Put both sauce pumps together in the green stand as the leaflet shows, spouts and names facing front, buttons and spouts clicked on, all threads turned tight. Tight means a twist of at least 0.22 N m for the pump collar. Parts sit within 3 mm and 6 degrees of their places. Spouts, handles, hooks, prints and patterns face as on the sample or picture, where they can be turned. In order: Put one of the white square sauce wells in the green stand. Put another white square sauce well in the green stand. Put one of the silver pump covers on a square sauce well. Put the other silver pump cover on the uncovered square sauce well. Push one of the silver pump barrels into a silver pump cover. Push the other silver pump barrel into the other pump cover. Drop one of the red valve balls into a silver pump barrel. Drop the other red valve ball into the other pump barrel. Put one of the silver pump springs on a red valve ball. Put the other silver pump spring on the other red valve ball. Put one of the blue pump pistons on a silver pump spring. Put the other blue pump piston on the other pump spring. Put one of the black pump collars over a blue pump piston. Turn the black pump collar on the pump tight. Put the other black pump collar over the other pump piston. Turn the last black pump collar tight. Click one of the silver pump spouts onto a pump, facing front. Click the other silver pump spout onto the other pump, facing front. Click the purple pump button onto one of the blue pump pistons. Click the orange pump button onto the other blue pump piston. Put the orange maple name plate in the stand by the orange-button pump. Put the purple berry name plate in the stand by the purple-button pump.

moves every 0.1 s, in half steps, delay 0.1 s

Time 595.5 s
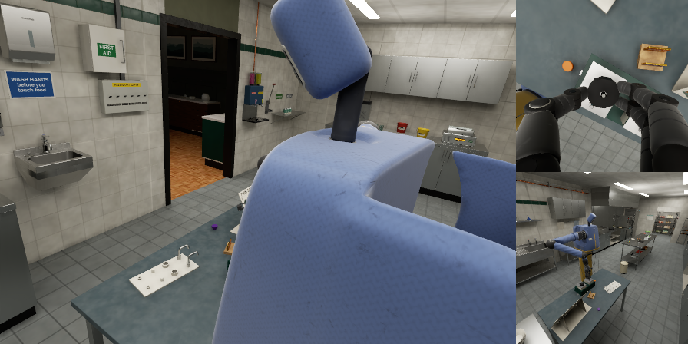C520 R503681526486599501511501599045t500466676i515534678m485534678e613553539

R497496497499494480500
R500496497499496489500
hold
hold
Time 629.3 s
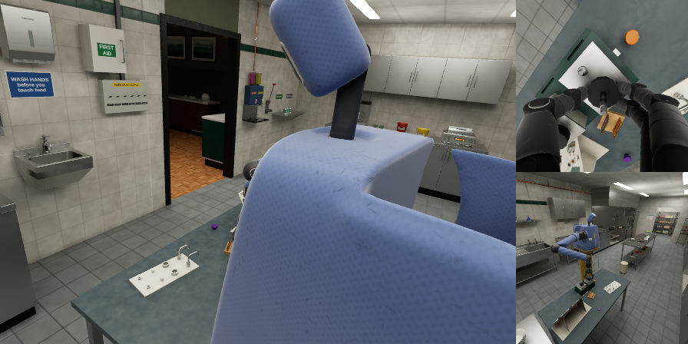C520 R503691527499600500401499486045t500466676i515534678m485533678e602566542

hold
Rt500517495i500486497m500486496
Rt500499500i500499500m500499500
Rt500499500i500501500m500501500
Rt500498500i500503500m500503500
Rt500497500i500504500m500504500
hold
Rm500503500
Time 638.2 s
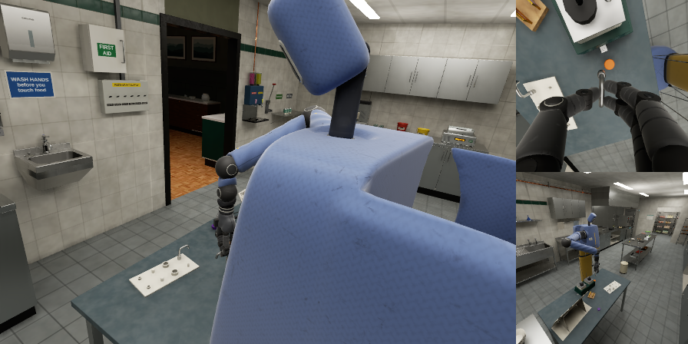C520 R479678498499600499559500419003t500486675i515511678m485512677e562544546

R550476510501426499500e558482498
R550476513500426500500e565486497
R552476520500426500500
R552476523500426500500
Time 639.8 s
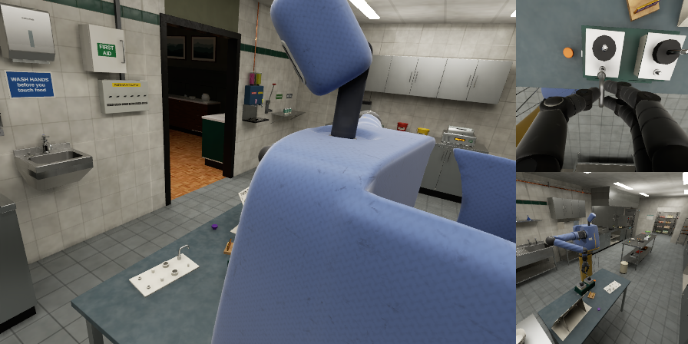C520 R518671516500600500553500585003t500486675i515511678m485512677e614544538

hold
R500496494
hold
hold
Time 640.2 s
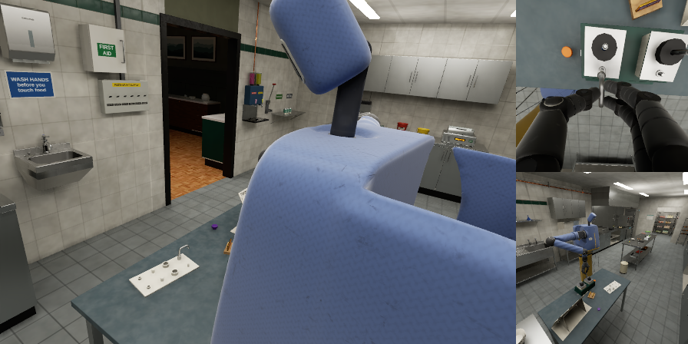C520 R518673516500600500553500585003t500486675i515511678m485512677e614546539

hold
R504504493508506510500
R512512487515512519500e571536475
R519516482518510525500e597554464
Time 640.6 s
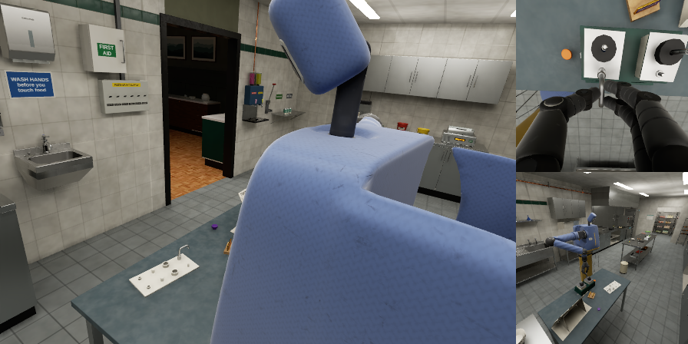C520 R519674516496600503556500583003t500486675i515511678m485512677e616547538

R518512484515504525500e603558458
R512508489511500515500e569540468
R504504496505500507500e537522482
R496502499
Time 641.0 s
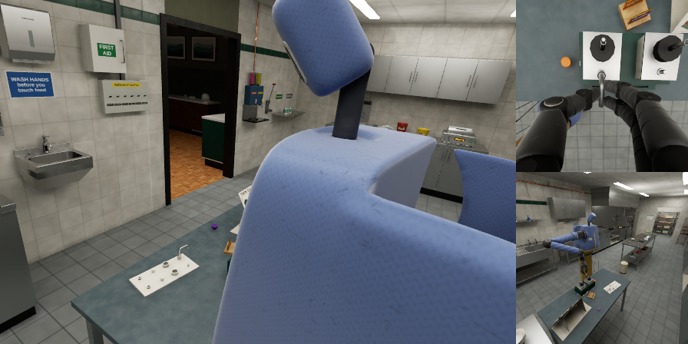C520 R521677514483598513558499581003t500486675i515511678m485512677e632556532

R496502499
R496500499
hold
R499498499
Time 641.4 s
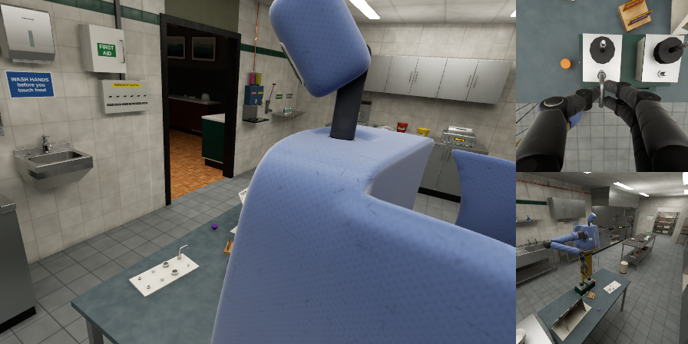C520 R520678514483598513558500581003t500486675i515511678m485512677e633557531

R497498497499500499500
R493496499495500493500
R489494503492500485500
R488494505489500482500
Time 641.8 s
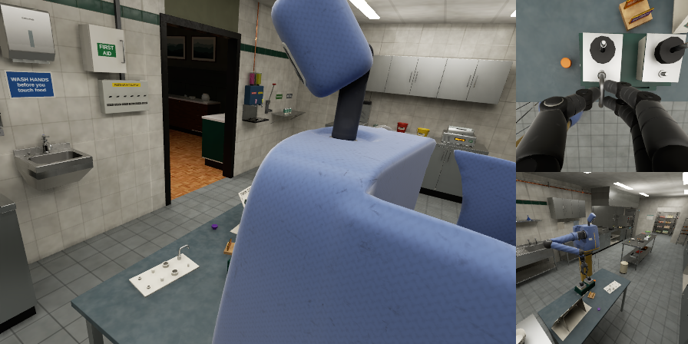C520 R520678515486598510558500581003t500486675i515511678m485512677e630556533

R488494505488500481500
R490494505489500482500
R490494502492500485500
R496494499495500490500
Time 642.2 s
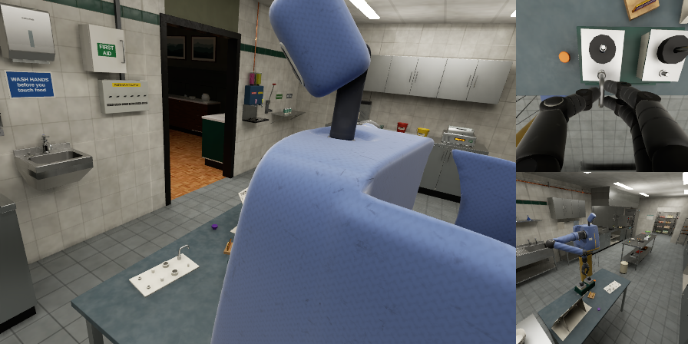C520 R518677516499600502558499581003t500486675i515511678m485512677e617553538

hold
hold
Rt500519491i500481491
hold
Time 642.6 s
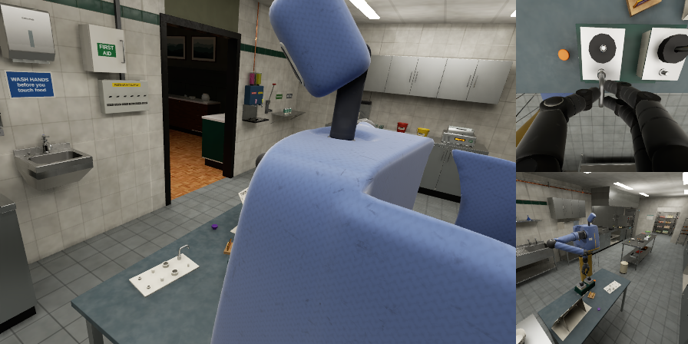C520 R517677516502600501558499581003t500486676i515511678m485512677e613553539

Rt500524488i500477489m500481491
R499502499500500497500t500536477i500467481m500471484
R499508499t500538475i500465480m500469483
R497512497499500499500t500539475m500469483
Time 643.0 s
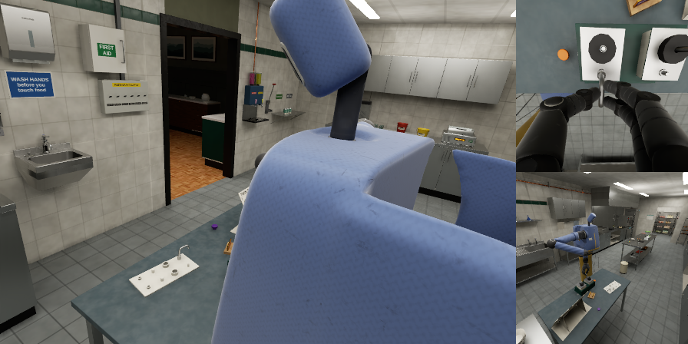C520 R517678517503600500558498581002t500487675i515511678m485512677e612553540

R498512496497500497500i500465479
R500520497t500529481i500471483m500474486
R500524497
R500524497499502499500t500530480m500473485
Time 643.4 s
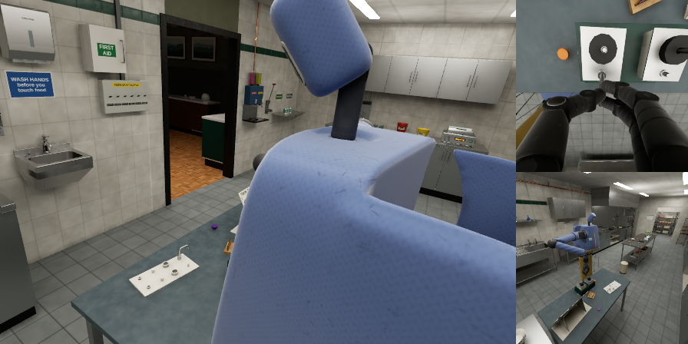C520 R517678517504600499558498582000t500495671i515507676m485508675e610553540

hold
hold
R501518496t500528482i500471484m500474486
R501512496t500524485i500475486m500478488
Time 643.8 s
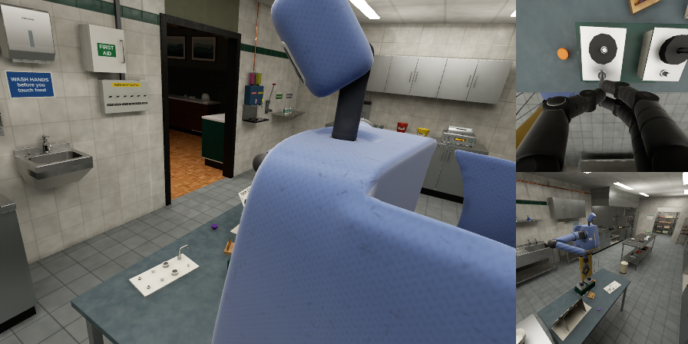C520 R517678517505600499558498582000t500495671i515507676m485508675e609553541

R501508496t500520489i500479489m500482491
R501502496t500515493i500483492m500486494
R501496496t500512494i500485493m500488495
R501490496t500511495i500487494m500490496
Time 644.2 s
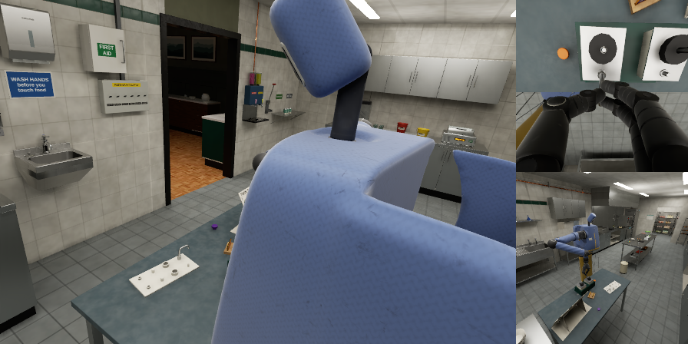C520 R517678517505600499558498582000t500494672i515507676m485508676e610553541

Rt500510495i500488494m500491496
Rt500509495i500489495m500492496
Ri500490495m500493496
Rt500508496m500493497
R501496496
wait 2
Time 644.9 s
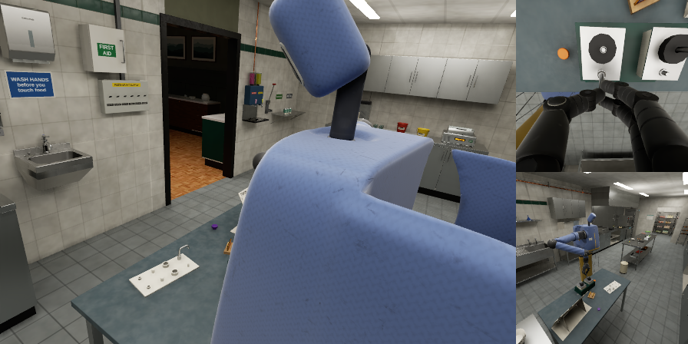C520 R517677517505600499558498581000t500494672i515507677m485507676e610552540

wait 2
Rt500503498i500495497m500498498
Rt500492502i500506500m500508501
Rt500482504i500516501m500516502
Rt500481504i500517502m500516503
hold
Ri500506501
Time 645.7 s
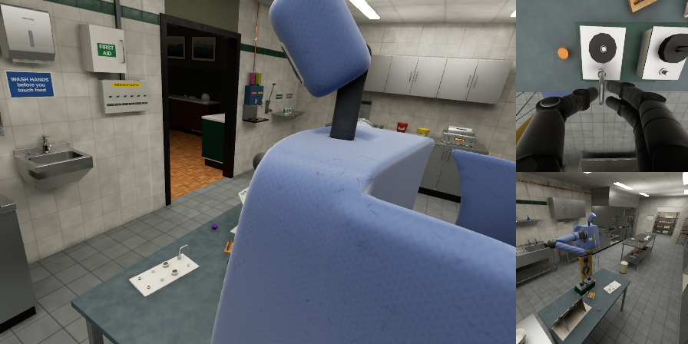C520 R517677516505600499558498581018t500479676i515519677m485520677e610552540

hold
R500498497
hold
hold
R500480497501500501500
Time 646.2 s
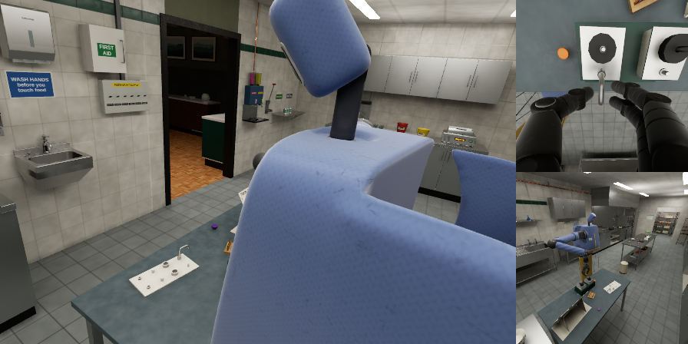C520 R517677517505600499558498581027t500474676i515524678m485524678e610553540

R500460497500500503500
R500442497502500504500
R501434496503500506500
R501440496502500504500
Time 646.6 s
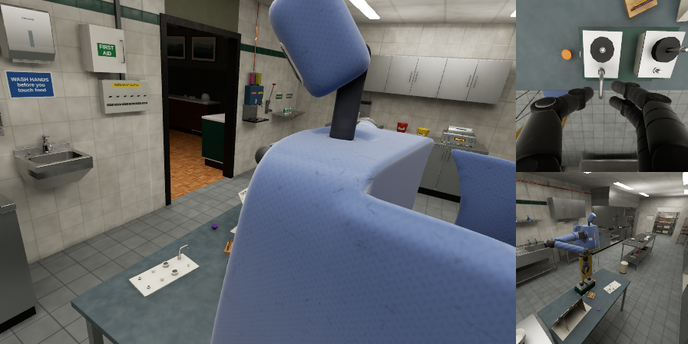C520 R517669517502600500558499581027t500474676i515525678m485524678e614551539

R501458496500500503500
R499478499
R499492499
hold
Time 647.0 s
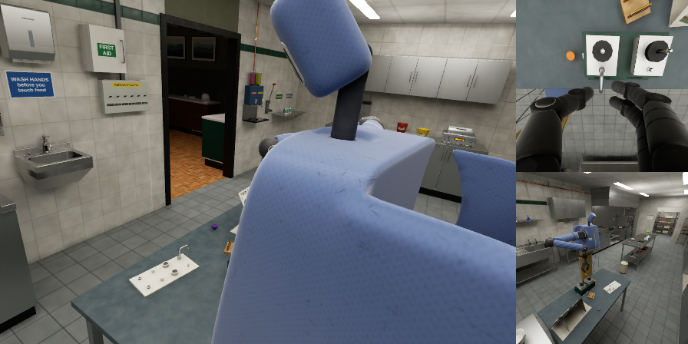C520 R517661517500600500558500581028t500474676i515525678m485524678e618549537

hold
hold
hold
B500498500
B501493500
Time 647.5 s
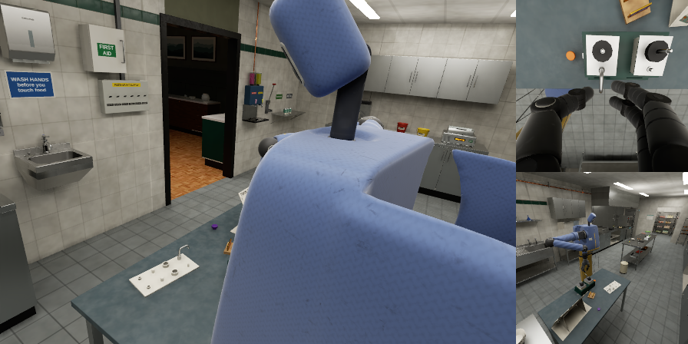C520 R517661517500600500558500581028t500474676i515525678m485524678e618549537

B502485499
B504477498
B505471497
B505466497
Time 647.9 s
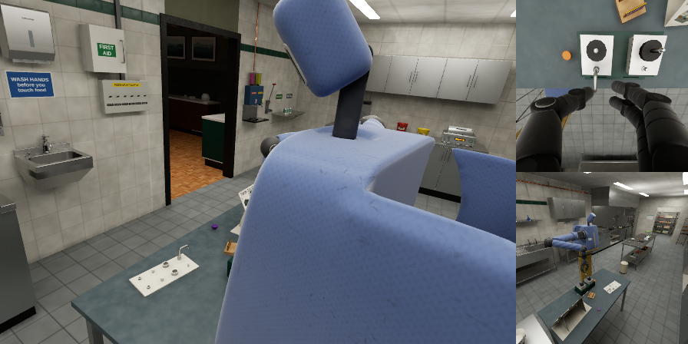C520 R520661521500600500558500581028t500474676i515525678m485524678e622549542

B505461497
B506459497
B506459496
B506461496
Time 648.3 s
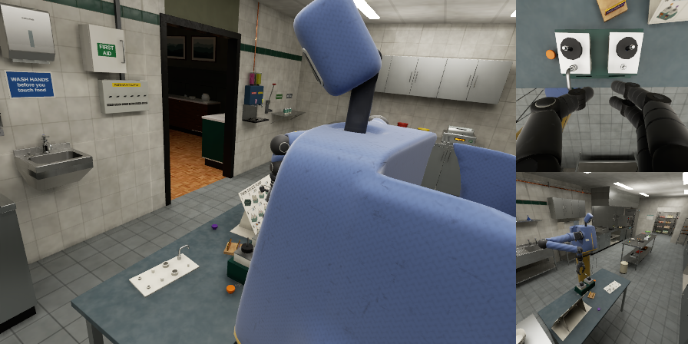C520 R531661535500600500559500581028t500474676i515525678m485524678e632549554

B505464497
B504469497
B503476498
B503483498
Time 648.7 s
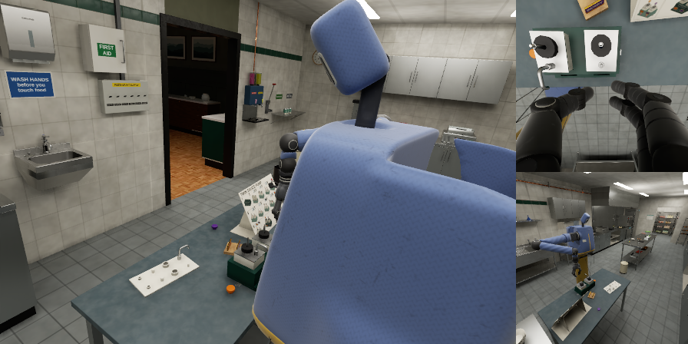C520 R541662548500600500560500580028t500474676i515525678m485524678e642549566

B502491499
hold
hold
hold
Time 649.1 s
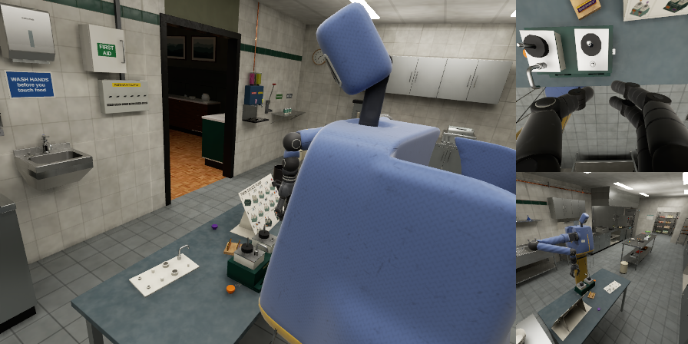C520 R544661552500600500560500580028t500474676i515525678m485524678e645549570

hold
hold
hold
hold
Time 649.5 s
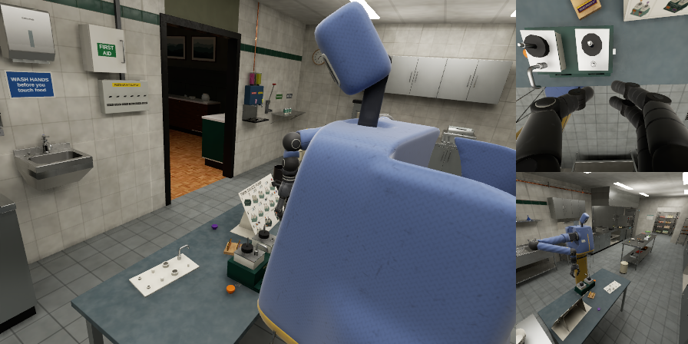C520 R544661552500600500560500580028t500474676i515525678m485524678e646549570

hold
R498494496i500499500m500499500
R494480497500506500500t500502499i500498499m500498499
R486470498500518500500t500508498i500493498m500493498e499480501
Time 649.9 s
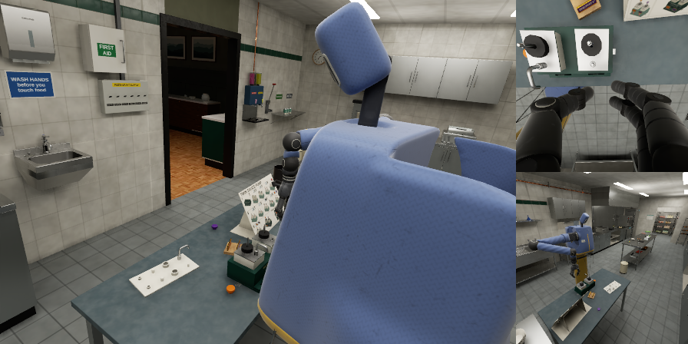C520 R544661552500600500560500580027t500474676i515524678m485524678e645549570

R467482497500538500500t500502499i500497499m500498499e472472510
R447504496500558500500t500507498i500494499m500494499e441478517
R436520496500570500500t500497501i500502501m500503501e430492521
R432522495501574501500t500497502
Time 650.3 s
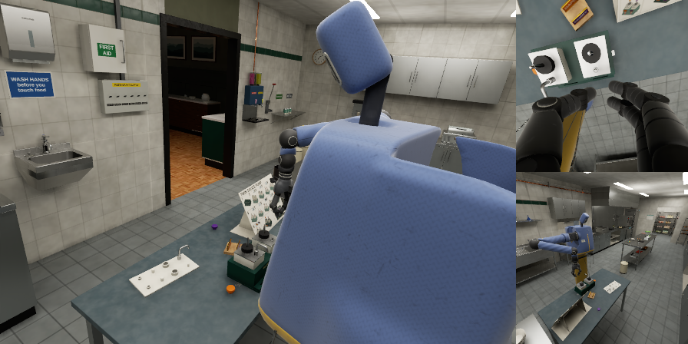C520 R538659552500600500579500562018t500479675i515520677m485519677e638544572

R435520495501576501500
R437522492500576500500t500498501
R436520493500574500500e433506515
R436520493501574501500e433506512
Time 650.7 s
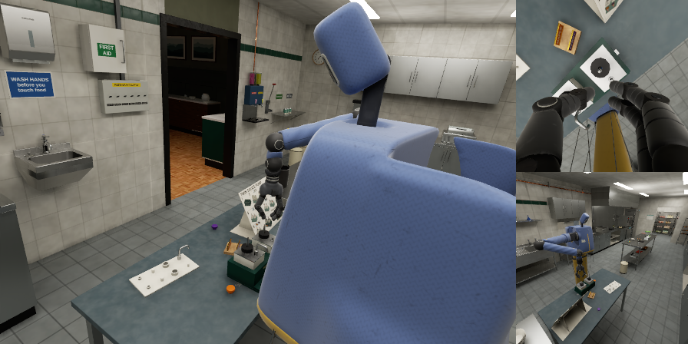C520 R524664552501600500599500512023t500476677i515522678m485522678e622545577

R433520494501574501500e434510511
R435522495501576501500e438516509
R435522495501576501500e435520506
R436522493501574501500e437520505
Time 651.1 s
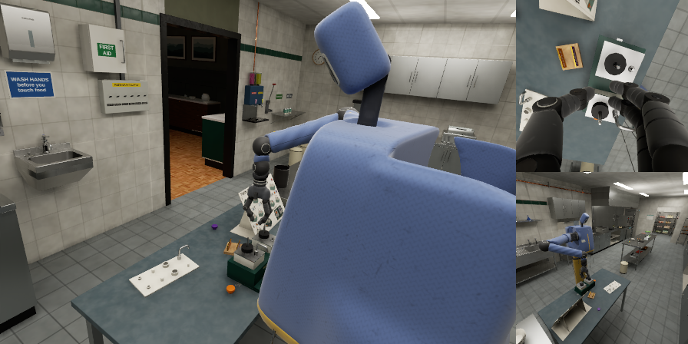C520 R510669551500600500591500458024t500476677i515522678m485522678e606546579

R435520495501574501500
R434520492500576500500
R433520494499576501500
R435522495501576501500e442528499
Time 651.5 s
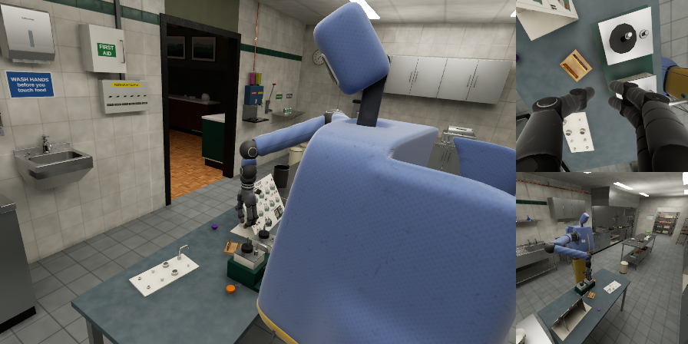C520 R496674551501600500556499417024t500476677i515522678m485522678e591550580

R435522495501574501500e439522496
R434522492501574501500
R435520495501576501500
R436522493501576501500
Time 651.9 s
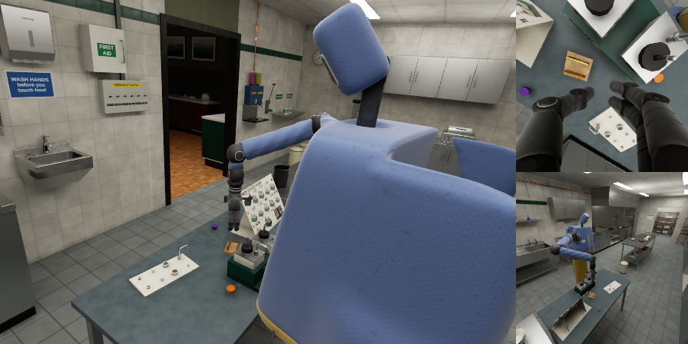C520 R482680550500600499504499400024t500476677i515522678m485522678e578555579

R435520495501576501500
R436522493500574500500e446530489
R435520495501574501500e440528486
R433522494501574501500e441532485
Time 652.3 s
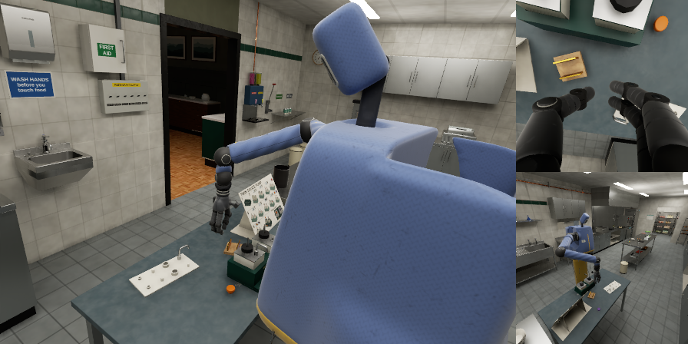C520 R468685550500600499451500413024t500476677i515522678m485523678e565562577

R436522493501574501500
R437522495501574501500e448534483
R435520495501576501500e438512479
R435522495501576501500e432508477
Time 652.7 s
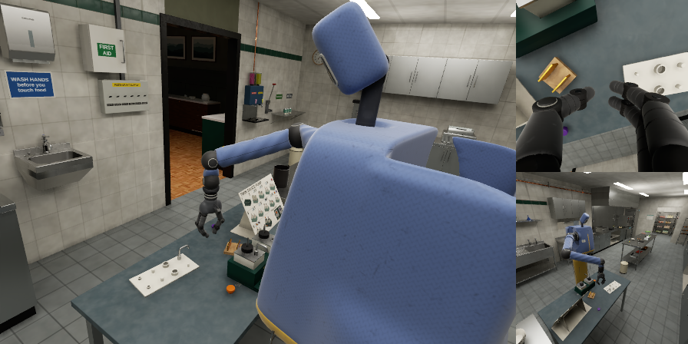C520 R454690549500600500413500451024t500476677i515522678m485523678e552568574

R433518494501574501500e441520476
R436522493501574501500e445538475
R436520496501574501500
R435522495501574501500
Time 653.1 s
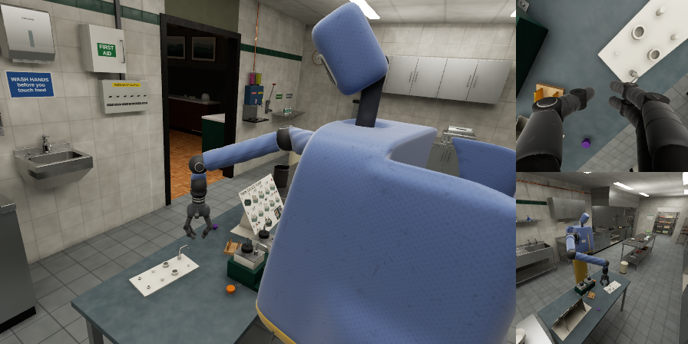C520 R440695549500600500400500504024t500476677i515522678m485523678e539572569

R439522493501572501500
R443518494501566501500
R456512495501550501500
R471508496501534501500e474518482
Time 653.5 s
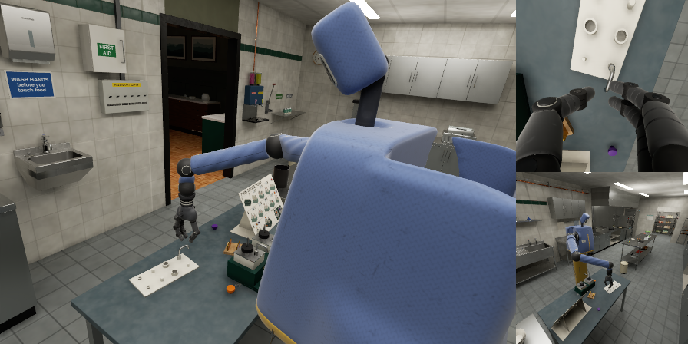C520 R427700548500600500415501553024t500476677i515522678m485523678e528580563

R487502496501516501500e487504491
hold
R500496497
hold
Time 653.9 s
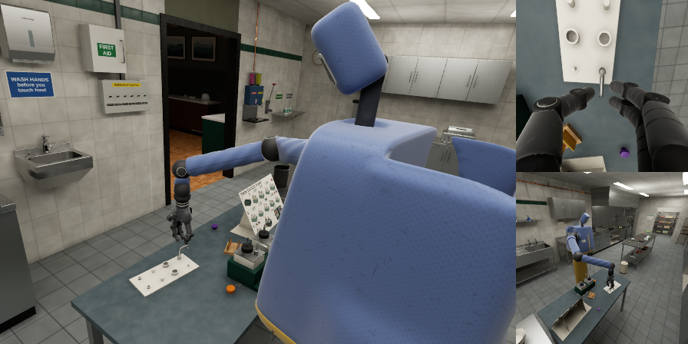C520 R423702548500600500424500565024t500476677i515522678m485523678e525582560

R500498497
R500512497
R501526499
R500534497
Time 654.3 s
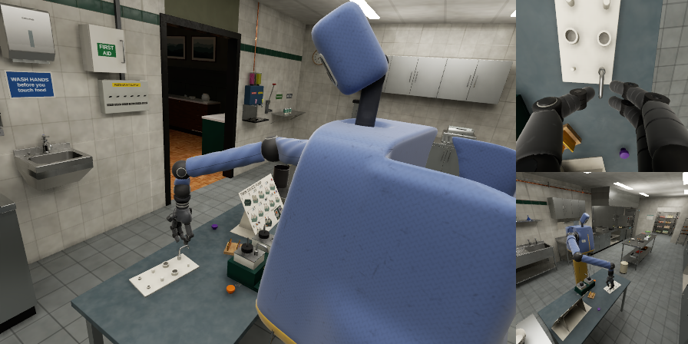C520 R423705548500600500424500565024t500476677i515522678m485523678e525584560

R500534497
R503528497
R503518497
R500506497
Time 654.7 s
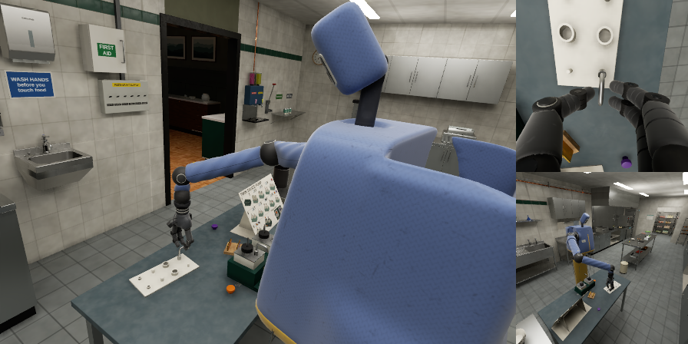C520 R423711548500600500424500565024t500476677i515522678m485523678e524587559

hold
R500498497
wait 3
Rt500505500i500496500m500496500
hold
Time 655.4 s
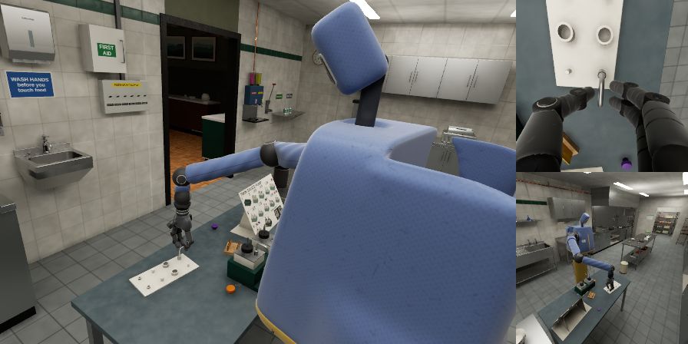C520 R423711548500600500424500565023t500476677i515522678m485522678e524588558

Rt500505500i500496500m500496500
Rt500505500i500496500m500496500
Rt500505500i500496500m500496500
Rt500505500i500496500m500496500
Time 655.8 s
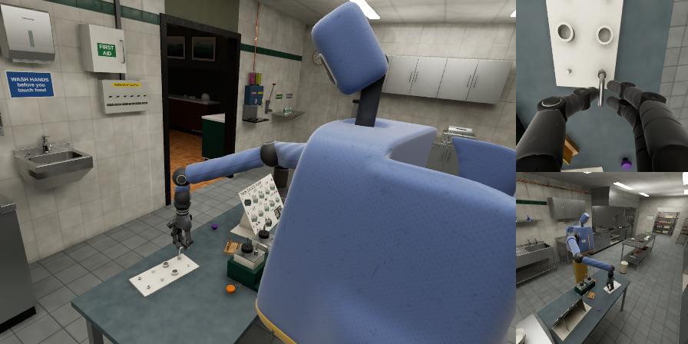C520 R423711548500600500424500565011t500483677i515517678m485517678e524588558

Rt500505500i500495500m500496500
Rt500500499i500495500m500495500
Rt500504498i500497499m500497499
Rt500513494i500492496m500491496
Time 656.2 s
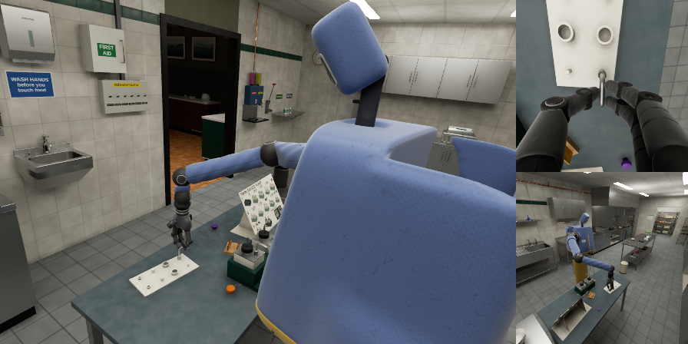C520 R423711548500600500424500565006t500485677i515513678m485514678e524588559

Rt500522490i500487494m500487494
Rt500523489i500484493m500485493
Rm500484493
Ri500483492
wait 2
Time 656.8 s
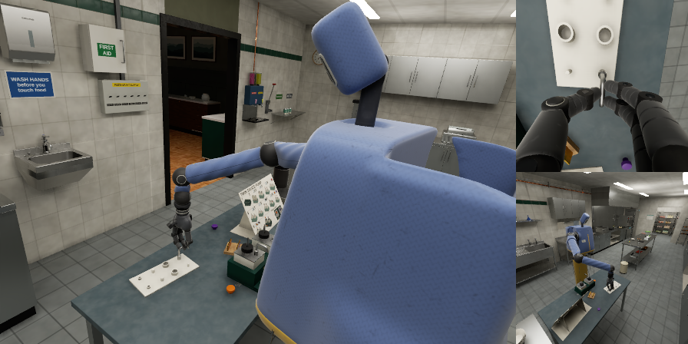C520 R423711548500600500424500565003t500488676i515513678m485513678e524588558

R501482499
R501464499500498500500
R506446497500492500500
R514438496500482500500e509464514
R532440497500460500500e522448523
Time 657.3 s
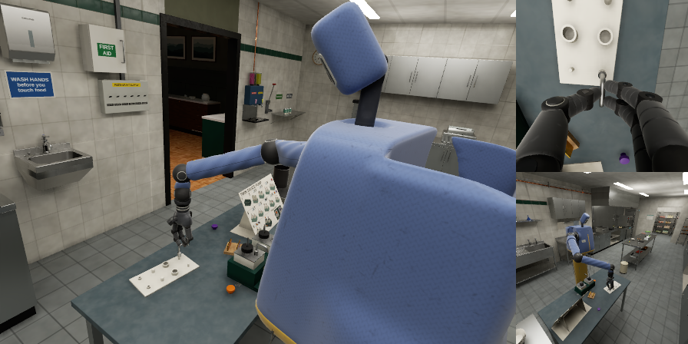C520 R423706548500600500423500563003t500488676i515513678m485513678e525585560

R551446497500440500500e533424529
R562452500500428500500e540424530
R564450498499424499500e545434527
R563454495500424497500e544452523
